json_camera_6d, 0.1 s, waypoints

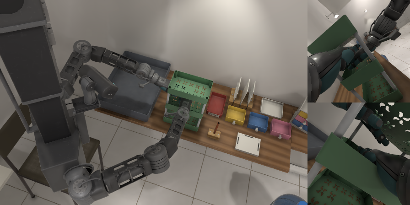R 182 12 1766, 12 16 98, 29 -95 12, 29, tips 56 104 74, 27 144 96, 5 153 103, -18 147 95. L 102 -36 1723, 39 67 63, -86 3 51, 28, tips 55 -104 74, 26 -141 101, 4 -154 102, -17 -145 97. Base. Camera 1500, 6 -61 -79
{"right": {"position": [0.182, 0.012, 1.766], "rotation": [-0.949, -0.268, 0.163, 0.289, -0.950, 0.118], "gripper": 0.029, "thumb": [0.056, 0.104, 0.074], "index": [0.027, 0.144, 0.096], "middle": [0.005, 0.153, 0.103], "ring": [-0.018, 0.147, 0.095]}, "left": {"position": [0.102, -0.036, 1.723], "rotation": [-0.322, 0.742, -0.589, -0.862, 0.028, 0.506], "gripper": 0.028, "thumb": [0.055, -0.104, 0.074], "index": [0.026, -0.141, 0.101], "middle": [0.004, -0.154, 0.102], "ring": [-0.017, -0.145, 0.097]}, "base": [0.000, 0.000, 0.000]}

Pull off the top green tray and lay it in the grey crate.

{"right": {"position": [0.177, 0.024, 1.780], "rotation": [-0.949, -0.272, 0.162, 0.293, -0.947, 0.128], "gripper": 0.026, "thumb": [0.055, 0.104, 0.074], "index": [0.027, 0.137, 0.103], "middle": [0.005, 0.152, 0.104], "ring": [-0.018, 0.142, 0.101]}, "left": {"position": [0.101, -0.036, 1.723], "rotation": [-0.321, 0.740, -0.591, -0.868, 0.020, 0.496], "gripper": 0.028, "thumb": [0.055, -0.104, 0.075], "index": [0.027, -0.144, 0.097], "middle": [0.004, -0.154, 0.102], "ring": [-0.017, -0.145, 0.097]}, "base": [0.000, 0.000, -0.001]}
